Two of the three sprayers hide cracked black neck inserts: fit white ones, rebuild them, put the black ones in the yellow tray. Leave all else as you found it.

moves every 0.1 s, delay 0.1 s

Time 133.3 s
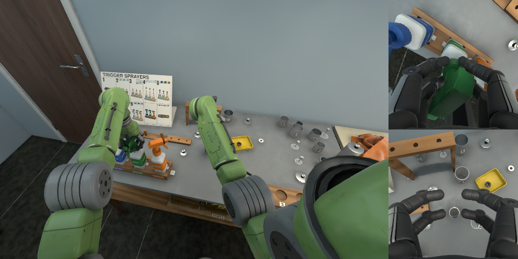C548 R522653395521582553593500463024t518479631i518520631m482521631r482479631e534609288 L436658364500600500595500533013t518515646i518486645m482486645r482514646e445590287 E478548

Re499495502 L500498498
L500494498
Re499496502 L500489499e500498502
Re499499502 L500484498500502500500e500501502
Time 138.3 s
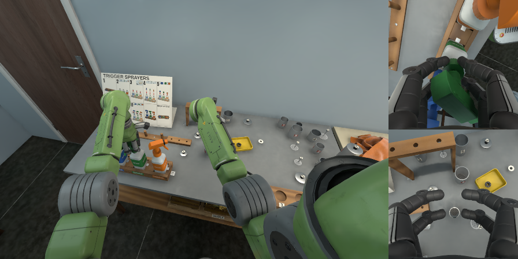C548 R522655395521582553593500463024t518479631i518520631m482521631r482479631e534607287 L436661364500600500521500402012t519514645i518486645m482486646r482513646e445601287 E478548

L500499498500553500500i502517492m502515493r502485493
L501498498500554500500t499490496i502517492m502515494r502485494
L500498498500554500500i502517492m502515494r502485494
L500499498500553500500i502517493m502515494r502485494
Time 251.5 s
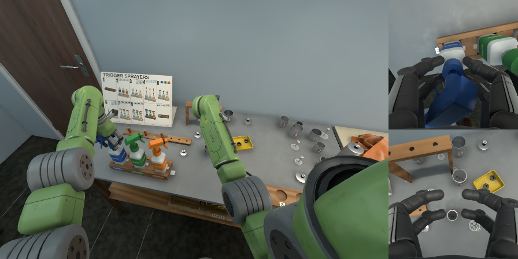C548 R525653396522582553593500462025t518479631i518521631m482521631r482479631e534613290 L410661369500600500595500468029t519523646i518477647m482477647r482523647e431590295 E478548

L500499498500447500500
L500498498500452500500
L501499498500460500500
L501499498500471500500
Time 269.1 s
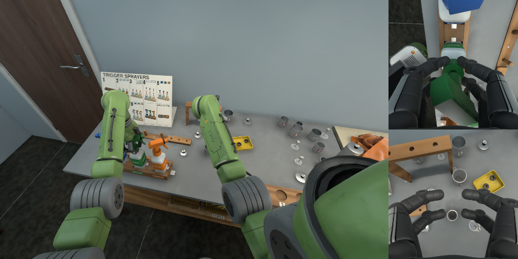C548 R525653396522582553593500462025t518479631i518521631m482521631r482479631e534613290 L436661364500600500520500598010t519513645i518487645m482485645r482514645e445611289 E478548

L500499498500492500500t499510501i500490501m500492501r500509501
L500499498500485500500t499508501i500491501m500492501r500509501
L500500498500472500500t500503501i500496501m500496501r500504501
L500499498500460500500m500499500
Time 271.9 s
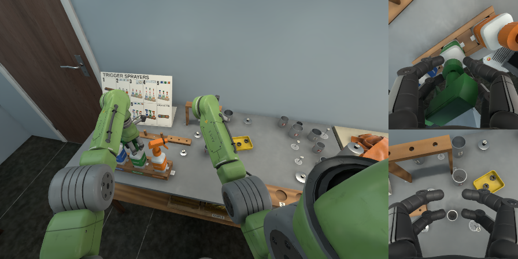C548 R525653396522582553593500462025t518479631i518521631m482521631r482479631e534613290 L436660364500600500569500428030t518523647i518477647m482477647r482523647e445593287 E478548

L500500499500502500500t500497500i500503500m500503500r500497500
L499500499500503500500t500495500i500505500m500505500r500495500
L500499499500503500500t500495500i500505500m500505500r500495500
Lt500495500i500505500m500505500r500495500
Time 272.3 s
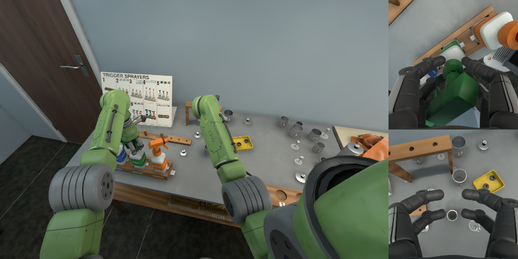C548 R525653396522582553593500462025t518479631i518521631m482521631r482479631e534613290 L436661364500600500568500427025t518521647i518479647m482479647r482521647e445593287 E478548

L500499498500501500500t500495500i500505500m500505500r500495500
L500499498500502500500t500497499i500504498m500505498r500495498
L500499498500507500500t500495497i500509496m500510496r500490496
L500499499500515500500t500493496i500512495m500513494r500487494
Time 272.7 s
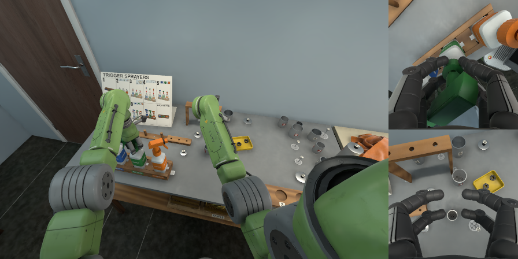C548 R525653396522582553593500462025t518479631i518521631m482521631r482479631e534613290 L436660364500600500565500424015t518515646i518485646m482484646r482516646e445593287 E478548

L500499499500528500500i500511496m500512495r500488495
L500498498500540500500t500494498
L500498498501549500500i500509497m500510496
L500498498500554500500i500510496m500511496r500488495
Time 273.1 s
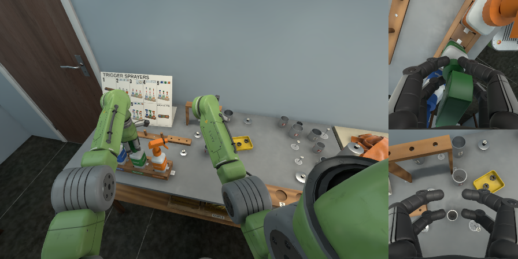C548 R525653396522582553593500462025t518479631i518521631m482521631r482479631e534613290 L436661364500600500526500403012t519514645i518486645m482485645r482515646e445595287 E478548

L500498498500556500500t500492497i500512495m500513495r500486494
L500498499500557500500t500491496i500514494m500515494r500484493
L500498499500557500500t500490496i500515493m500516493r500483493
L500498498500557500500i500515494
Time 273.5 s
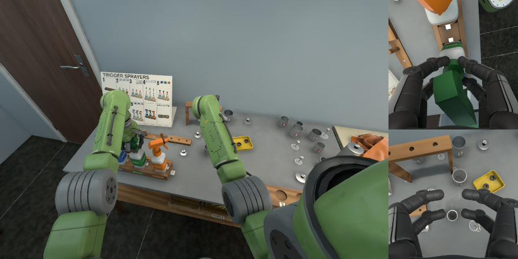C548 R525653396522582553593500462025t518479631i518521631m482521631r482479631e534613289 L436661364500600500458500409011t519514645i518487645m482486645r482515646e445598287 E478548

L500498498500557500500
L500498499500557500500t499491496
L500498499500557500500
L500498499500557500500
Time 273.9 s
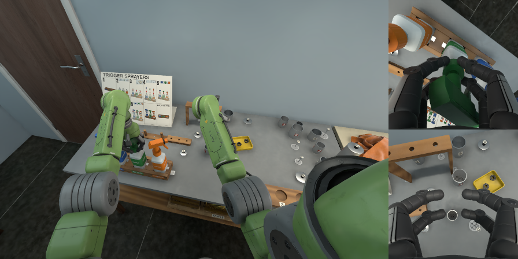C548 R525653396522582553593500462025t518479631i518521631m482521631r482479631e534613290 L436661364500600500402500478011t519513645i518487645m482486645r482514645e445602287 E478548

L500498499500556500500
L500498499500557500500
L500498499500557500500
L500498499500557500500
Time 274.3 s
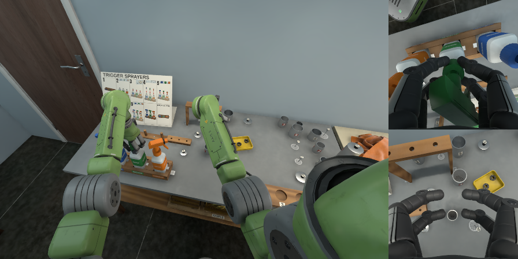C548 R525653396522582553593500462025t518479631i518521631m482521631r482479631e534613290 L436661364500600499411500546011t519513645i518487645m482486645r482514645e445605288 E478548

L500498499501557500500
L500498499501556499500
L500498499500550500500
L500498499500541500500
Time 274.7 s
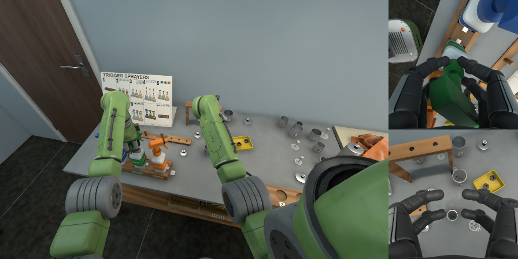C548 R525653396522582553593500462025t518479631i518521631m482521631r482479631e534613290 L436661364500600500481500598011t519513645i518487645m482486645r482514645e445608288 E478548

L500498499500529500500
L500498499500518500500
L501498498500509500500
hold
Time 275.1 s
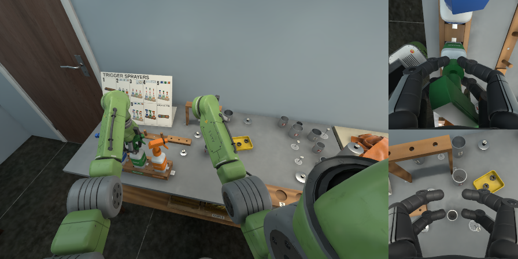C548 R525653396522582553593500462025t518479631i518521631m482521631r482479631e534613290 L436661364500600500517500599011t519513645i518487645m482486645r482514645e445608288 E478548

L500498499
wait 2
Lt500493497i501512495m501512495r501488495
Lt500498499i500504499m500504499r500496499
Lt500501500i500499500m500499500r500501500
L500498498501498500500t500501500i500499500m500499500r500501500
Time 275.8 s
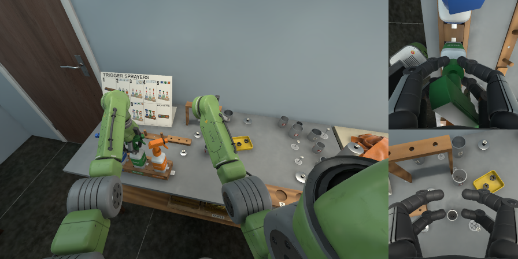C548 R525653396522582553593500462025t518479631i518521631m482521631r482479631e534613290 L436661364500600500519500598012t519514645i518486646m482485646r482515646e445608288 E478548

L500499498500492500500t500502500i500499500m500499500r500502500
L500499498500485500500t500502500i500498500m500499500r500502500
L500499498500472500500t500505500i500495500m500496500r500505500
L500500498500460500500t500505501i500493500m500495500r500506500
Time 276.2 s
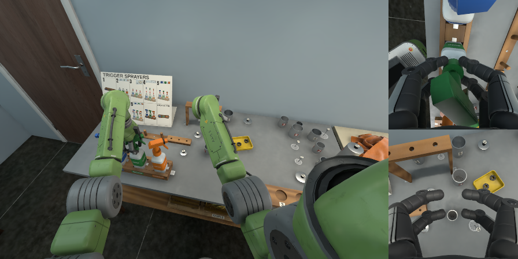C548 R525653396522582553593500462025t518479631i518521631m482521631r482479631e534613290 L436661364500600500509500600017t519516645i518484646m482482646r482517646e445608288 E478548

L500500498500451500500t500505501i500493500m500495500
L500499498500446500500i500497501
L500499499500443500500m500499500
L500499499500443500500
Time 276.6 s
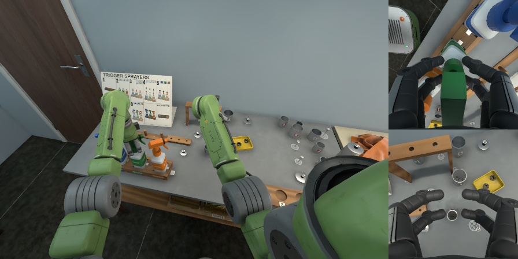C548 R525653396522582553593500462025t518479631i518521631m482521631r482479631e534613290 L436661364500600500446500584029t519522646i518477646m482477646r482522646e445606288 E478548

L500500498500443500500r500500501
L500499498500443500500
L500499498500442500500
L500499498500442500500e500494501
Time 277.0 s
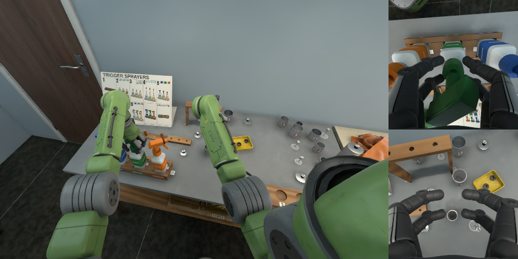C548 R525653396522582553593500462025t518479631i518521631m482521631r482479631e534613290 L436661364500600500404500528029t519522646i518477647m482477646r482523647e445602287 E478548

L500500498500443500500
L500499499500443500500
L500499499500443500500
L500499498501442500500
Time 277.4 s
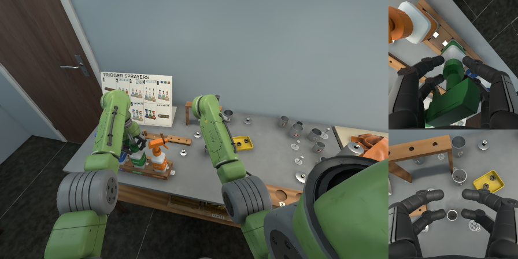C548 R525653396522582553593500462025t518479631i518521631m482521631r482479631e534613290 L436661364500600500419500441029t519522646i518477647m482477646r482523647e445599287 E478548

L499499498501442500500
L500499498500443500500
L500499499500443500500
L500499498500444500500
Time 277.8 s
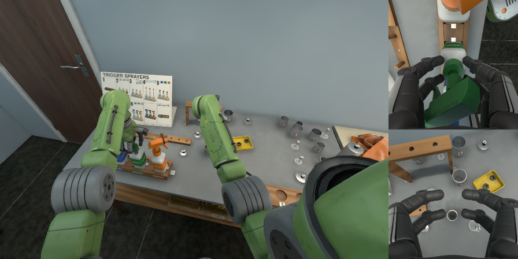C548 R525653396522582553593500462025t518479631i518521631m482521631r482479631e534613290 L436661364500600500488500401029t519522646i518477647m482477646r482523647e445594287 E478548

L499499498501450500500
L499499498501459500500
L500500498500471500500
L500499499500482500500
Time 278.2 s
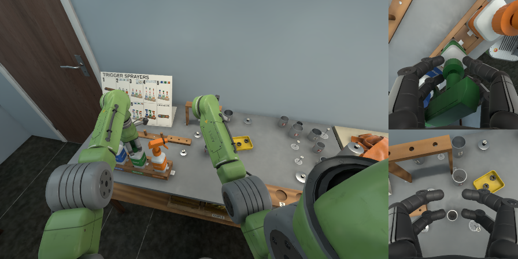C548 R525653396522582553593500462025t518479631i518521631m482521631r482479631e534613290 L435661364500600500556500417029t519522646i518477647m482477646r482523647e445591287 E478548

L500499499500491500500
hold
hold
L500499498500502500500t499498500i500503499m500502500r500496499
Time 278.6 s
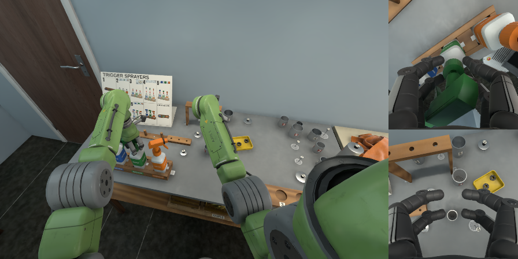C548 R525653396522582553593500462025t518479631i518521631m482521631r482479631e534613290 L436661364500600500570500428029t519522646i518477647m482477646r482523647e445591288 E478548

L500499498500503500500t499496500i500506499m500504500r500494499
L500499498500503500500t500496500i500505500m500504500r500495500
Lt500496500i500504500m500504500r500496500
Lt500496500i500504500m500504500r500496500
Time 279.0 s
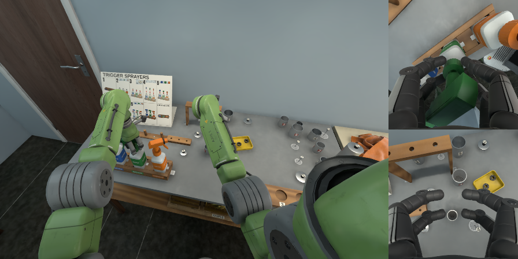C548 R525653396522582553593500462025t518479631i518521631m482521631r482479631e534613290 L436661364500600500567500426022t518519646i518481646m482480646r482518646e445591288 E478548

L500499498501502500500t500496500i500504500m500504500
L500499498501507500500t500499500i500501500m500501500r500498500
L500500499500515500500t500496498i500508497m500507497r500491497
L500500499500528500500t500491496i500516493m500514494r500484493
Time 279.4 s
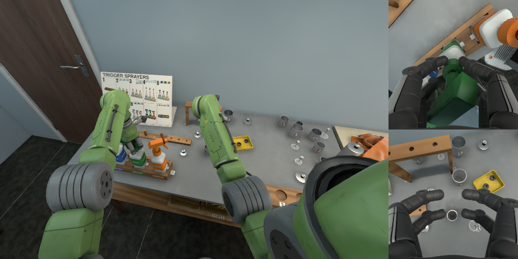C548 R525653396522582553593500462025t518479631i518521631m482521631r482479631e534613290 L436661364500600500564500423016t518516647i518483647m482483647r482517647e445591287 E478548

L500499499500540500500t500488495i500520491m500518492r500480491
L500499499500549500500t500491497i500515494m500513495r500484493
L500499499500554500500t500494497i500512495m500510496r500486494
L500498498500557500500t499493497i500514494m500511496r500484493
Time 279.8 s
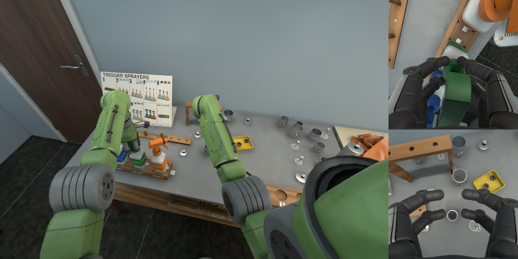C548 R525653396522582553593500462025t518479631i518521631m482521631r482479631e534613290 L436661364500600500517500402011t519513645i518486645m482487645r482515646e445594287 E478548

L500499498500557500500t499491496i500516493m500513495r500482492
L500499499500557500500i500517493m500514494r500481492
L500498499500557500500t500489496i500518493m500515494r500480492
L500498499500557500500i500518492
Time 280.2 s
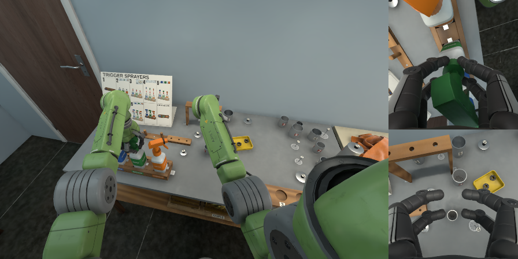C548 R525653396522582553593500462025t518479631i518521631m482521631r482479631e534613290 L436661364500600500449500414011t519513645i518486645m482487645r482515646e445598287 E478548

L500499498500557500500
L500499499500557500500
L500499498500557500500
L500499498500557500500
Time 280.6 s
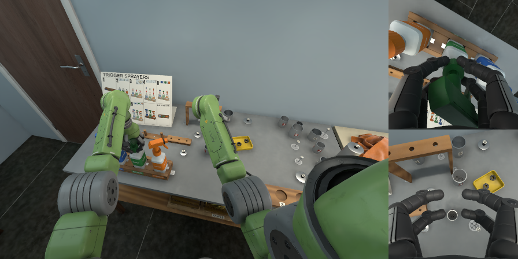C548 R525653396522582553593500462025t518479631i518521631m482521631r482479631e534613290 L436661364500600500401500487010t520512645i518486646m482487645r482514646e445601287 E478548

L500499499500557500500
L500499499500557500500
L500499498500557500500
L500499499500557500500
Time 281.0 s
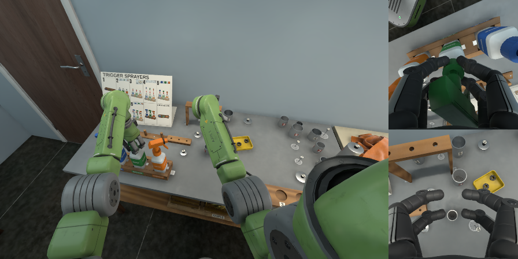C548 R525653396522582553593500462025t518479631i518521631m482521631r482479631e534613290 L436661364500600500423500563010t520512645i518486646m482487645r482513646e445604288 E478548

L500499499500556500500
L500499499500550500500
L500499498500541500500
L500498499501529500500t498491496i501518492m501514494r501482492
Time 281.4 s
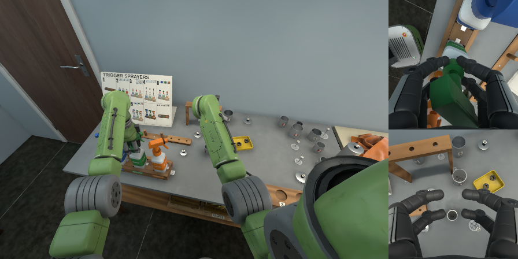C548 R525653396522582553593500462025t518479631i518521631m482521631r482479631e534613290 L436661364500600500489500599010t520512645i518486646m482487645r482513646e445606288 E478548

L500499499501519500500
L500498498500509500500i501518492m501514494r501483492
hold
L500499499i501519492m501514494r501482492
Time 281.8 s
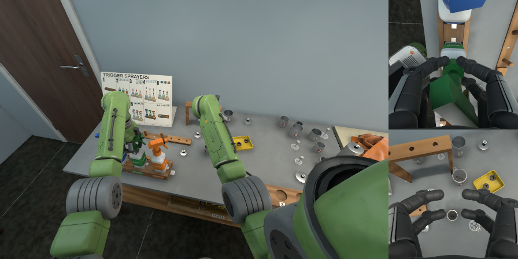C548 R525653396522582553593500462025t518479631i518521631m482521631r482479631e534613290 L436661364500600500519500598010t519512645i518486646m482487645r482513646e445608288 E478548

hold
hold
Lt499493497i501515494m501511496r501486494
Lt500497499i500505498m500504499r500495498
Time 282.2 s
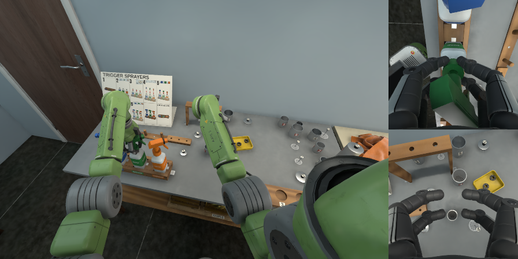C548 R525653396522582553593500462025t518479631i518521631m482521631r482479631e534613290 L436661364500600500519500598011t519513645i518486646m482486645r482513646e445608288 E478548

Lt500501500i500499500m500499500r500501500
L500499498500498500500t500501500i500499500r500501500
L500499498500492500500t500502500i500499500m500499500r500501500
L500499498500485500500t500502500i500499500m500498500r500502500
L500499499500472500500t499506500i500495500m500494500r500506500
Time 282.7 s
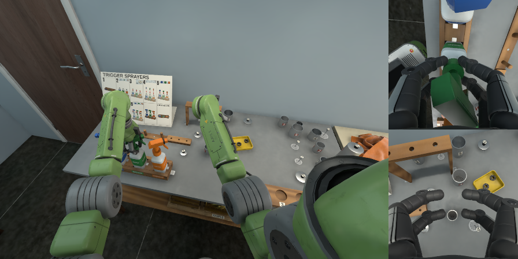C548 R525653396522582553593500462025t518479631i518521631m482521631r482479631e534613290 L436661364500600500512500599016t519515646i518483646m482484646r482515646e445607288 E478548

L500499499501460500500t499508500i500493500m500492500r500508500
L500499498501452500500m500495500
L499499498500448500500i500497500r500503500
L500499498500445500500
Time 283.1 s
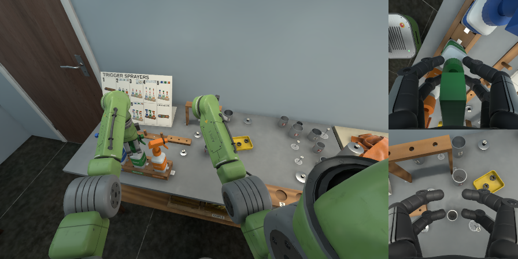C548 R525653396522582553593500462025t518479631i518521631m482521631r482479631e534613290 L436661364500600500464500593029t518522646i518477646m482478646r482522646e445606287 E478548

L500499499500445500500t500500501m500500501
L500500498500445500500
L499499499500445500500
L500499498500445500500
